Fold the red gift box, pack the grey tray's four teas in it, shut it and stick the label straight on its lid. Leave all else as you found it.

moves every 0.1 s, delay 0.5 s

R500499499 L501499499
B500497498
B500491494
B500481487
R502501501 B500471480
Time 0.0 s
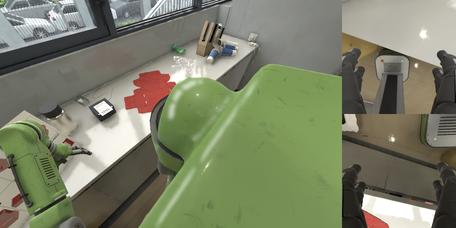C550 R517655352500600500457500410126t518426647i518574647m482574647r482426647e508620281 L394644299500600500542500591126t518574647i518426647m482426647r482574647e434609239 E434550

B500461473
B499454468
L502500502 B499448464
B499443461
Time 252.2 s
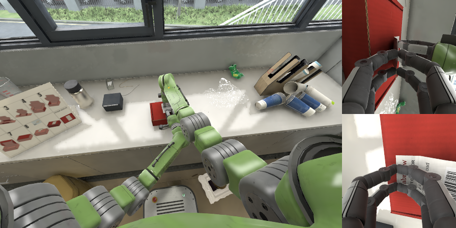C556 R493682395496597522515522404000t518493643i518502642m482502640r482493643e523612310 L497674371476534591490406532000t519505646i518491646m482488646r482502645e463643256 E493556

Li500491501m500500501
L500500500t500501501m500502501r500501501
Ri500459467m500461469r500544466 Lm500503500
Rt500533478 Lm500503500
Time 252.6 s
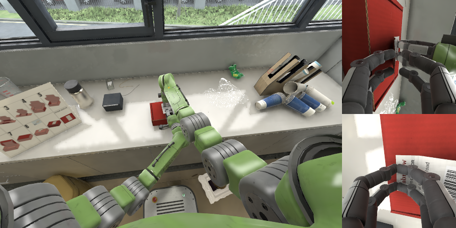C556 R493682396496597522515523404000t518493644i518502643m482502642r482493644e523612310 L497674372476534591490406532017t519515646i518482646m482479646r482514645e463643257 E493556

Li500498501
L500500500
Ri500459466 L500500499i500499501
L500500497
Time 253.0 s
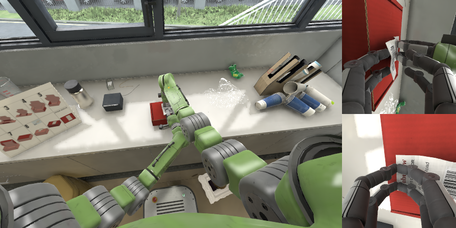C556 R493682396496597522515523404000t518493645i518502643m482502642r482493644e523612310 L497674372476534591490406532026t519518647i518476646m482479647r482518646e463643257 E493556

L501500495i500500501
L501500494i500501500
L502499493
L502499491i500504498
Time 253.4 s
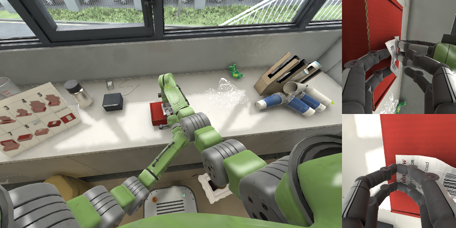C556 R493681396496597522515523404000t518493645i518502643m482502642r482493645e523612310 L497674371476534591491406533026t519518647i518476647m482480647r482518646e463643257 E493556

L502499491i500504498
L501500494i500504499m500501500
hold
hold
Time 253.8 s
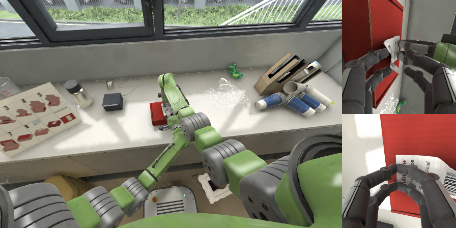C556 R493681395496597522515522404000t518493645i518502643m482502642r482494645e523612310 L498674369476534591490406532027t519518647i518475648m482480647r482518646e462643255 E493556

hold
hold
hold
L500501502
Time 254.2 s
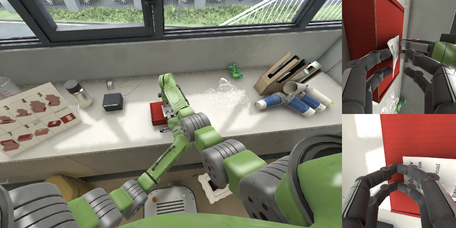C556 R493681396496597522515523404000t518493645i518502644m482502642r482494645e523612311 L498674367476534591490406532022t519518647i518480646m482481647r482518646e462643254 E493556

Li500499500
hold
hold
R501506497
R501500498
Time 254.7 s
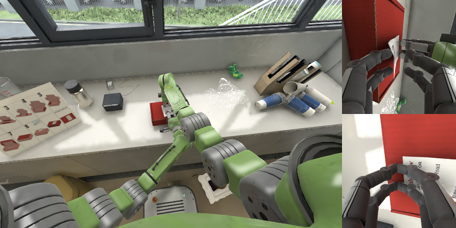C556 R493681396496597522515523404000t518493645i518502644m482502642r482494645e523612310 L499674367476534591490406532022t519518647i518480646m482481647r482518646e462643255 E493556

R501495499t500534477r500544465 L500500500
R503488500 Li500499500
R515477501 L499499500497501500500
R529470501r500545464 L499498501495501499500
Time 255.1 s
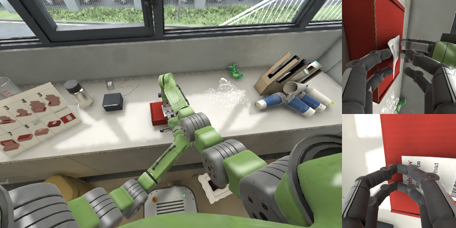C556 R493681396496597522515522404000t518493645i518502644m482502642r482493645e523612310 L499674367476534591490406532023t519518647i518479646m482481647r482518646e462643255 E493556

R541476498 L498498502493502498500
R548485497 L498499503493502498500
R551493497 L498499504493502498500
R551495497m500461468 L498500504493502498500
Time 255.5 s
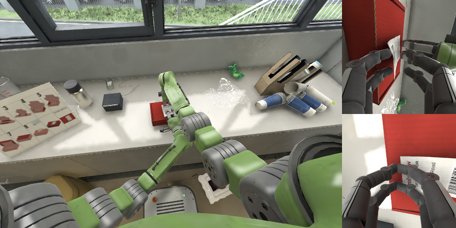C556 R496677395496598521515521403000t518494645i518502644m482501643r482493645e524612309 L499674367476535590490406534023t519518647i518479646m482481647r482518646e462643253 E493556

R551495496t500528482i500464473m500467476r500539471 L498499503493502498500i500501500
R550494496t500522487i500471481m500474483r500531479 L497499503493502498500
R550493496t500515491i500480488m500483490r500522487 L497499503493502498500
R546494496t500509496i500489495m500492496r500513493 L497499502493502499500
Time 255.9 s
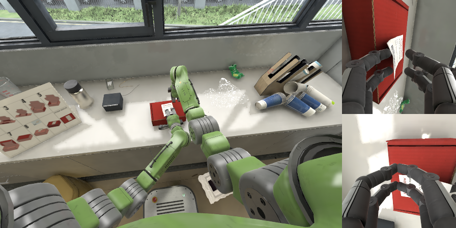C556 R513670395496598521515521403000t518494645i518502644m482502643r482493646e533615306 L498674369479544587489410543023t519518647i518478646m482481647r482518646e461643255 E493556

R530497497t500501499i500499500m500502501r500503499 L498499501495501499500
R511499498500500499500t500501499i500501500m500502501r500501499 L499499500
Rt500501499
hold
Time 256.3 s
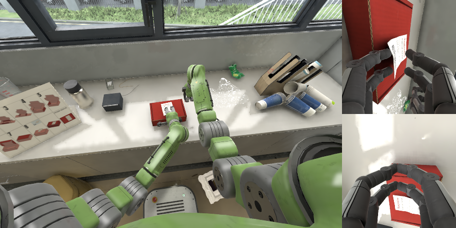C556 R534668393496598521515521403000t518493646i518502644m482502643r482493646e542617303 L497674370483554583488416552023t519518647i518479646m482481647r482518646e461642256 E493556

hold
Rt500502499 Li500500501
Rr500502499 L500499498
R499498498
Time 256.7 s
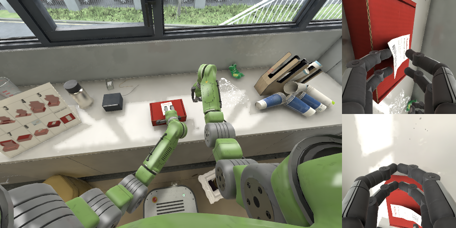C556 R542667392496598521515521403000t518491646i518505645m482506645r482492646e545617303 L497674371484557580488418556023t519518647i518479646m482481647r482518646e461642257 E493556

hold
Ri500498500r500503499 L499499498
R499499499m500498499 Li500500499
hold
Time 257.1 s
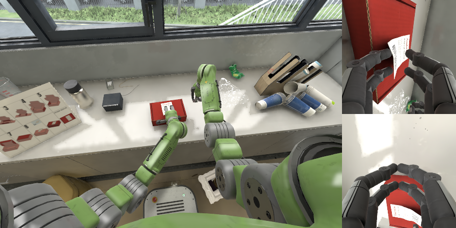C556 R542667392497598521515521403000t518491646i518505645m482506645r482492646e545617303 L497674370484557580488418556023t519518647i518479647m482481647r482518646e462642257 E493556

Rt500503499
Li500499500
Lt500498500m500502500r500499500
Ri500498499r500503499 L499500500496500499500t500496499i500504499m500505499r500496499
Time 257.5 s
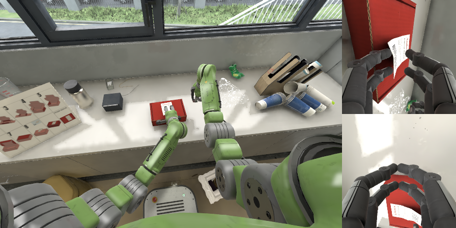C556 R542667392497598521515521403000t518491646i518505645m482506645r482492646e545617303 L497674370484557580488418556023t519518647i518479647m482481647r482518646e461642257 E493556

L499501500489500498500t500490496i500514495m500514494r500487495
L499500500485501497500t499485493i500522491m500521490r500479491
L499500501484501496500t500503501i500499501m500497501r500502501
L499502500483501496500i500492505m500490505
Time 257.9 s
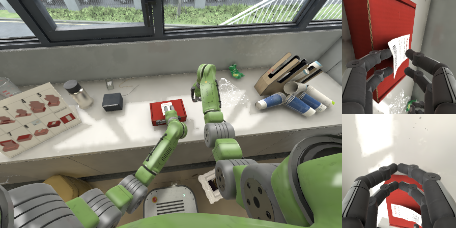C556 R542667392497598521515521403000t518492646i518505645m482506645r482492646e545617303 L497674370484557580488418556023t519518647i518479647m482482647r482518646e461642257 E493556

L500501500483500496500t500509504r500510505
Rm500497499r500504499 L500501500483500497500t500502501i500498502m500494503r500504502
L499501501483500497500r500500501
L499501501483501496500t500499500
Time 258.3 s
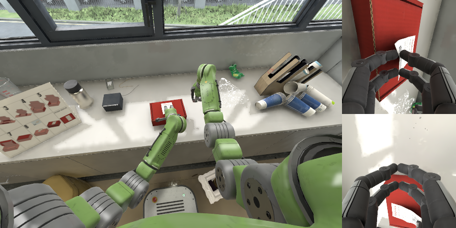C556 R542667392497598521515521403000t518492646i518505645m482506645r482492646e545617303 L496675370487571569486430570000t518508643i518493642m482494642r482507643e463640262 E493556

L499501501483501496500
L499501501483500496500m500501500
L499501501483500497500
L499502500484500497500
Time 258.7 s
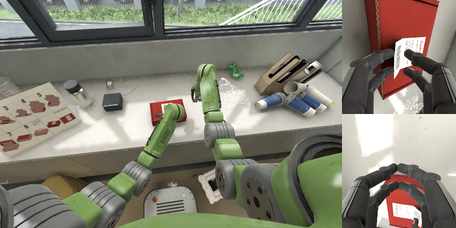C556 R542667392497598521515521403000t518492646i518505645m482506645r482493646e545617302 L497677370490586550484449584015t519516647i518484647m482483648r482516647e466635272 E493556

L499502501484500497500m500502500
L499503501483500496500m500502499
L499501501484501496500
L499501500488501497500
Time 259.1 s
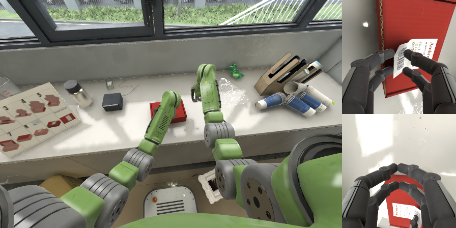C556 R542667392497598521515521403000t518492646i518505645m482506645r482493646e545617302 L497678370495596528482471594014t519515647i518485647m482483648r482515647e468628283 E493556

L499499499495500499500
Rt500503499i500497499m500497499
Lm500502499
Lr500499499
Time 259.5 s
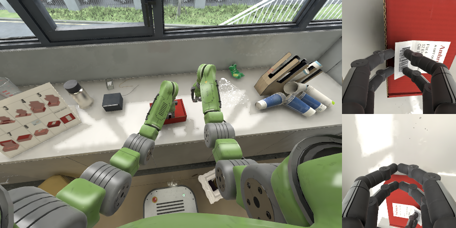C556 R542667392497598521515521403000t518492646i518505645m482506645r482493646e545617302 L497679370500600505482495598014t519515647i518485647m482485647r482515647e469619294 E493556

L499500498498500500500r500499499
L499501499495500499500
L499501499493500498500
L499501499492500498500r500498500
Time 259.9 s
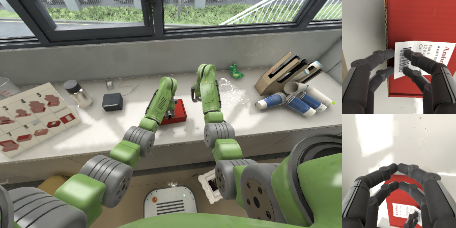C556 R542667392497598521515521403000t518492646i518505645m482506645r482493646e545617302 L497679370500600501482499598014t519515647i518485647m482485647r482515647e470616297 E493556

L499501499492500499500
L499502498492500499500m500503499r500498500
L499503498492500498500i500501499r500498500
L499501498493500498500t500499500i500502499r500498500
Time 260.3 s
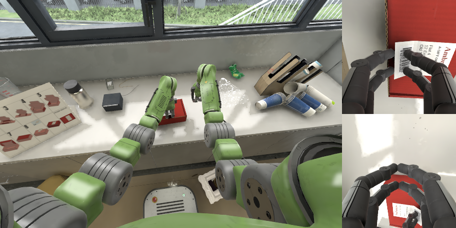C556 R542667392497598521515521403000t518492646i518505645m482506645r482493646e545617302 L497679371502600495482505598014t519515647i518485647m482484647r482516646e470613300 E493556

Rm500496499 L499497498496500499500m500501500r500500501
Lm500499500
Lt500501500r500501500
hold
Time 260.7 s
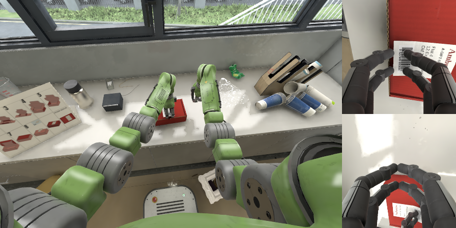C556 R542667392497598521515521403000t518492646i518505645m482506645r482493646e545617302 L497680370503599484482516597014t519514646i518485647m482486646r482514646e471602308 E493556

L499498496
Rm500497499
L499498497
L498493499502501500500
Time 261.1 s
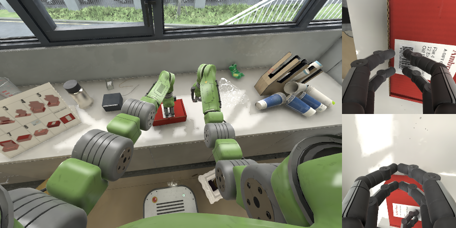C556 R542667392497598521515521403000t518492646i518505645m482506645r482493646e545617302 L497680370504598480482520596013t519514647i518485646m482486646r482514647e472594312 E493556

L498490499505501501500t500504500i500496500m500496500r500504500e496532482
L496492499509501502500e495542475
L494495501512501502500
L492497503513501502500
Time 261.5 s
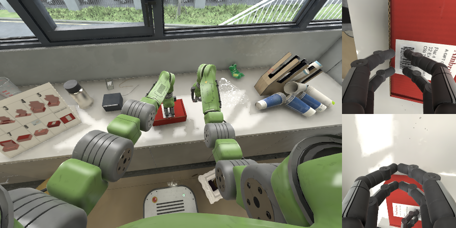C556 R542667392497598521515521403000t518492646i518505645m482506645r482493646e545617302 L497680370504598480482520596014t519515646i518485646m482485646r482515646e472595312 E493556

L493500503512501502500
L496505502508501502500
L498510500
L499511499
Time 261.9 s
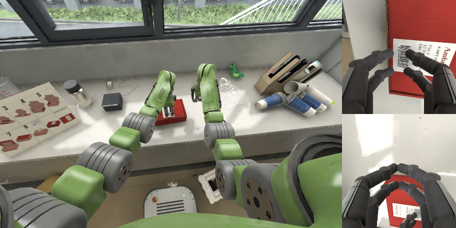C556 R542666392497598521515521403000t518492646i518505645m482506645r482493646e545617302 L496677372502600492483509598021t519519647i518482646m482482646r482518646e470609303 E493556

L499510499
hold
L499501497
L499493497
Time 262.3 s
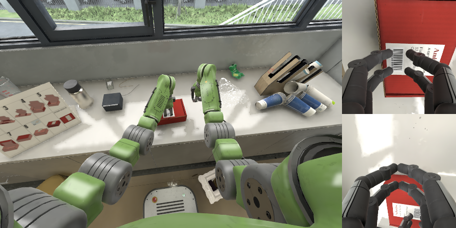C556 R542666392497598521515521403000t518492646i518505645m482506645r482493646e545617302 L494679373500600503485497599021t519519646i518481647m482482646r482518646e469616298 E493556

L502487498
L510487501
L516494501
L512502500
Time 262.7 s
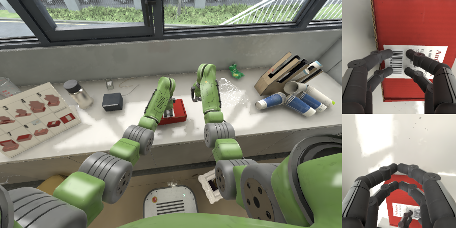C556 R542666392497598521515521403000t518492646i518505645m482506645r482493646e545617303 L494681374500600503485496599021t519519646i518482646m482482646r482518646e469616299 E493556

L504508499
L499511499
L499509499500500499500
L499506498
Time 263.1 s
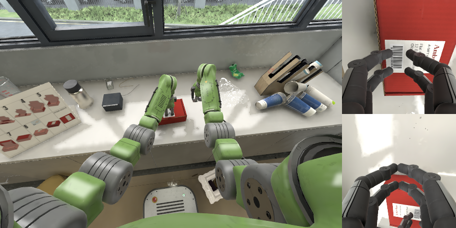C556 R542666392497598521515521403000t518492646i518505645m482506645r482493646e545617302 L498677374500600503485497599021t519519646i518481646m482482646r482519646e471614299 E493556

Rt500502499i500498500 L499500498
Rt500498500i500504501m500502500r500499500 L499492498
Rt500491500i500512501m500510501r500492500 L497479497t500505500i500495500m500495500r500505500
Rt500488500i500516501m500514501r500488500 L491464493t500510500i500490500m500490500r500511500
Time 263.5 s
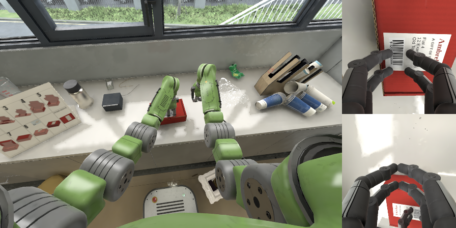C556 R542666392497598521515521403000t518492646i518505645m482506645r482493646e545617302 L499681374500600503485497599021t519519646i518481646m482482646r482518646e472613300 E493556

L483458487501500500500t500503500i500496500m500496500r500504500
Rt500496500i500507500 L474465482504500501500t500505500i500494500m500494500r500506500
R493499498499500500500i500502500m500502500 L467474479507500502500t500508500i500491500m500491500r500509500
R477500498497500499500 L460481476510500502500t500515500i500485500m500485500r500515500
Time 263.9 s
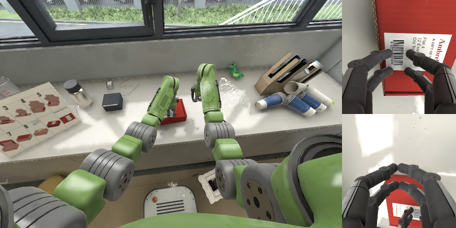C556 R542667392497598520515521403004t518489646i518508646m482508646r482491646e545617302 L499677374500600503485497599023t519520646i518481646m482481646r482519646e471613299 E493556

R461501498495500499500i500499500e482486512 L456484476511500502500t500517500i500482500m500482500r500518500e487516480
R453502498494500499500t500501500 L454486476511500503500t500518500i500481500m500481500r500518500e480524464
R452502498493500499500r500501500 L454486476512500503500t500518500i500481500m500481500r500518500e480522464
R453502497493500499500i500499500 L454487474511500503500t500517500i500482500m500482500r500518500e481521463
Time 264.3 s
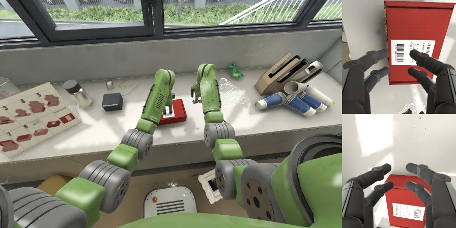C556 R541667392497598520515520403025t518480646i518520647m482519646r482481646e544617302 L490663369499600509485491598040t519529647i518472646m482472646r482528646e466620292 E493556

R454501497494500499500 L454485475511500503500t500517500i500482500m500482500r500519500
R455506496495499499500 L454486475511500503500t500514501i500482500m500482500r500519500
R456511496496499499500 L460487478510500502500t500512500
R460518495498500500500 L476492486
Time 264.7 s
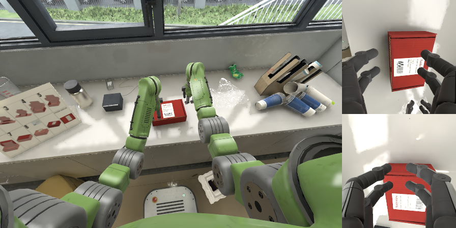C556 R524668392498599511515512402023t518480646i518520647m482519646r482481646e537612308 L472657360497597526485474595085t519551647i518450647m482450647r482549647e457631276 E493556

R467522494 L491497495502499501500
R482520496
R495515498
R502512499
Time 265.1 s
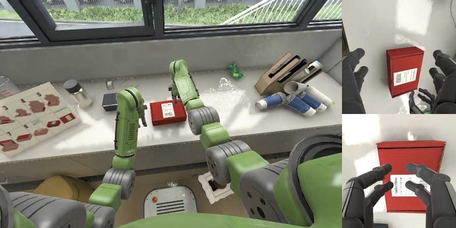C556 R506670391500600503516503401022t518481646i518519646m482519646r482481646e527605314 L454651351495591541486459590126t519571647i518427647m482428647r482573647e451637262 E493556

R502510498
R501505498
R501501498
R501493498r500499501
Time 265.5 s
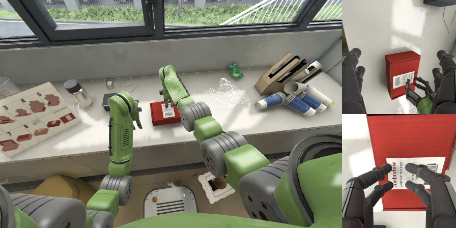C556 R497678390500600502515502401022t518481646i518519646m482519646r482481646e523604316 L452651350494590542486457589126t519574647i518426647m482426647r482574647e450637260 E493556

R498486498m500500501
R489486498
R484494495
R488503495r500501500
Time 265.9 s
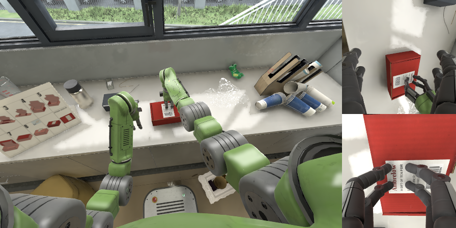C556 R497680390500600503515503401022t518481646i518518646m482519646r482481646e522604317 L452651351494590542486457589126t519574647i518426647m482426647r482574647e450637261 E493556

R496509497
R500512499
R501510499
R501505499
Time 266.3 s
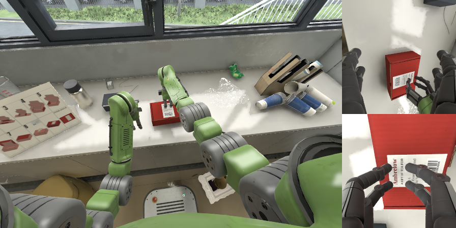C556 R493677389499600503515503401022t518481646i518519646m482519647r482480647e521603315 L452651350494590542486457589126t519574647i518426647m482426647r482574647e450637260 E493556

Rr500499500
hold
Rr500499500
Rr500499500
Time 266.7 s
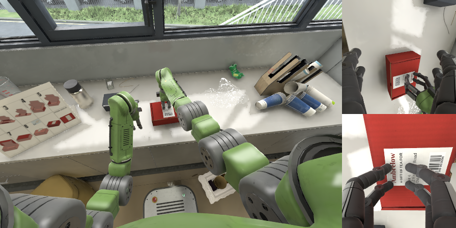C556 R492680389499600503515503401022t518481646i518519646m482519647r482482647e520603317 L452651351494590542486457589126t519574647i518426647m482426647r482574647e450637260 E493556

hold
hold
Ri500501501
Rr500499501 L501500500
hold
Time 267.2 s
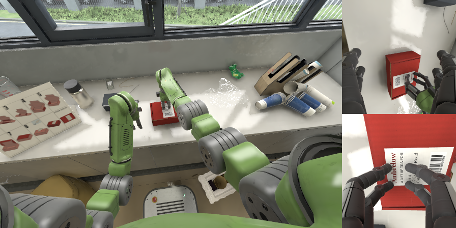C556 R492680390499600503516503401022t518481646i518518646m482519646r482481646e520602317 L452651351494590542486457589126t519574647i518426647m482426647r482574647e450637261 E493556

Rr500498501
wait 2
R502494498
R503483498t500497501i500505501m500504500r500494501
R510467498t500491501i500510500m500510500r500490500
R520460495t500498501i500503500m500503500r500498500
R533462492499500502500t500495500i500505500m500505500r500496500
R542470489498500505500t500492500i500508500m500508500r500492500
R548479488497500507500t500485500i500514500m500514500r500486500
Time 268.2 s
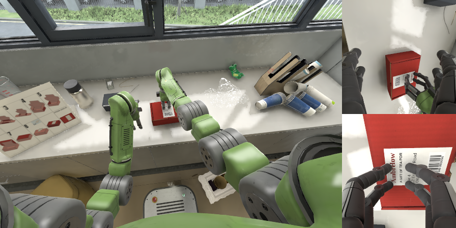C556 R492677389499600503516503401024t518480646i518520647m482520647r482479647e520603316 L452651351494591542486457589126t519574647i518426647m482426647r482574647e450637260 E493556

R550484488497500507500t500483499i500517499m500518499r500483499
R550486488497500507500t500482499i500519499m500519499r500482499e529499492 Le500500502
R549486487497499507500t500482500i500519500m500519500r500481500 L500500500
R549485487497499507500t500482500i500519500m500519500r500481500
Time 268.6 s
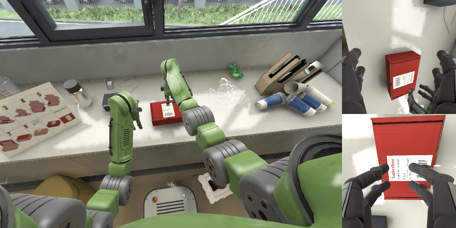C556 R503663387496600503515504401039t518472647i518527647m482527647r482473647e528606311 L452651350494590542486457589126t519574647i518426647m482426647r482574647e450637260 E493556

R549486487497500507500t500484500i500518500m500518500r500481500
R550485487497500507500t500483500i500518500m500518500r500482500
R546487487497500507500t500489501i500514500m500514500r500486500
R530491492t500492500
